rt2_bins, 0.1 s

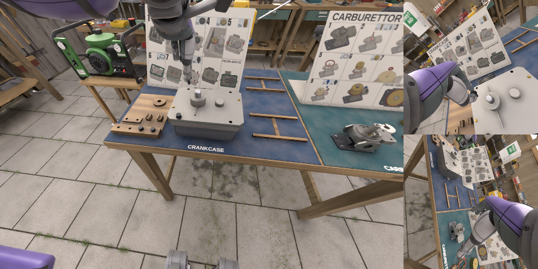R 348 -386 242, 27 -32 -91, 76 64 0, 96, tips 15 -12 123, 21 106 124, 4 106 125, -13 107 122. L 537 93 175, 5 1 -100, -99 -13 -5, 2, tips 15 -34 124, 16 -57 125, 7 -45 63, -10 -43 55. Base. Camera 186 10 353, 63 8 -77, 13 -99 0

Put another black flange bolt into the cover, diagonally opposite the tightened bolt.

0 128 128 128 128 128 128 0 128 128 128 128 128 128 128 128 128 128 128 128 134 116 130 128 129 158 254 128 128 128 128 128 128 128 128 128 128 128 128 128 128 128
